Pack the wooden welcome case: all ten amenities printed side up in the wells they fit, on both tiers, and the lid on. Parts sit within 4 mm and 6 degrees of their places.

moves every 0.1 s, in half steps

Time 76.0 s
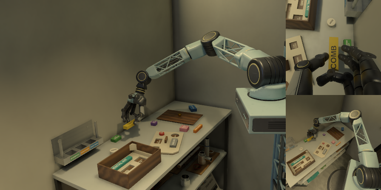C517 R473673672468587463420496559027t500474675i530532678m500525679r470475619e599564685

R488492365
R489498364e466456482
R489500364e465460481
R489500367e454458475
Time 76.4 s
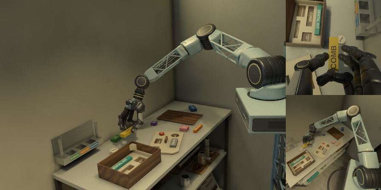C517 R471672643468587462420497560027t500474675i530532678m500525679r470475619e593553681

R489500367e444454468
R489500364e439454462
R489498364e430452453
R489500367500500500500e422450444
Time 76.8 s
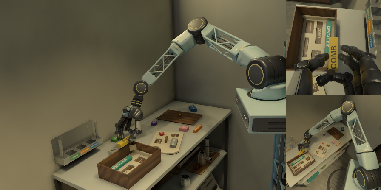C517 R468672614468587462420497560027t500474675i530532678m500525679r470475619e579542673

R489504367e415452434
R489514370e410454423
R490528382e407470420
R491542398e411484422
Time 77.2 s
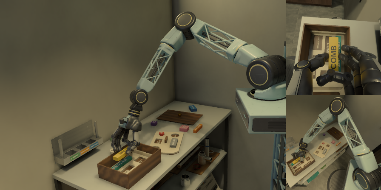C517 R466677587468587463420497560027t500474675i530532678m500525679r470475619e559533657

R495554431e425504436
R497560459e443520455
R500548483e465520475
R502532496e480518488
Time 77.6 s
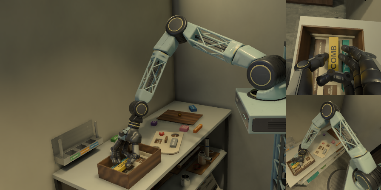C517 R465688579468587463420497560027t500474675i530532678m500525679r470475619e547536646

R499518501e492510497
R500510500e494506497
Re497500497
hold
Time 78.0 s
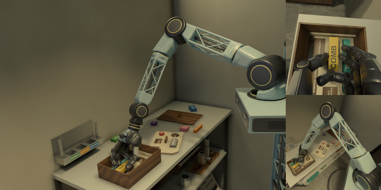C517 R465690579468587463420496560027t500474675i530532678m500525679r470475619e545538646

hold
hold
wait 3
R500502500501502501500
R500504497501504501500
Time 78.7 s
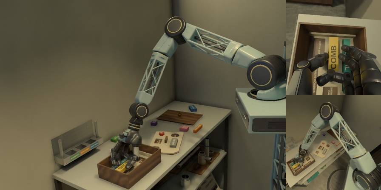C517 R465690580468587463420496560027t500474675i530532678m500525679r470475619e544537645

R500508497503504503500
R501510499
R501512499
R500512500
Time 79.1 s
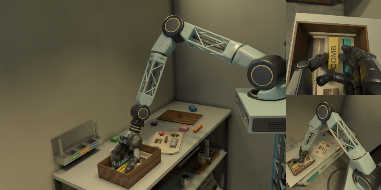C517 R465692579466587465421494562027t500474675i530532678m500525679r470475619e541535640

R500510500
R500508500
hold
hold
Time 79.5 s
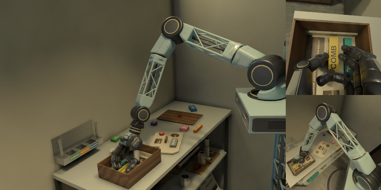C517 R465694579466587465421494562027t500474675i530532678m500525679r470475619e540537640

R500500500
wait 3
Rt500494500m500504500
Rt500495499
Rm500504500
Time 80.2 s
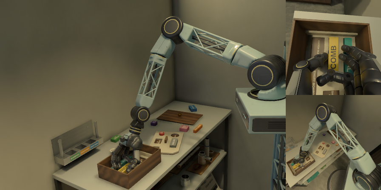C517 R465694579466587465421494562032t500471675i530532678m500527679r470475619e540537640

Rt500495500m500502500
Rt500497501m500500499
hold
Rt500499501
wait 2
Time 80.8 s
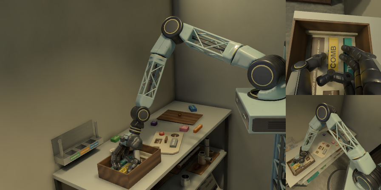C517 R465694579466587465421494562038t500467675i530532678m500528678r470475619e540537640

R500488500
R500478500
R500474500
R500480500
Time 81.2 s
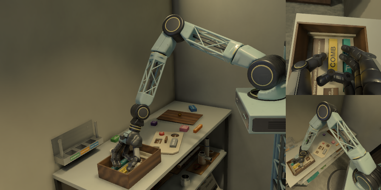C517 R465690579466587465421494562038t500467675i530532678m500528678r470475619e542534640

R500490500
hold
hold
hold
Rt500484501i500513500m500513501
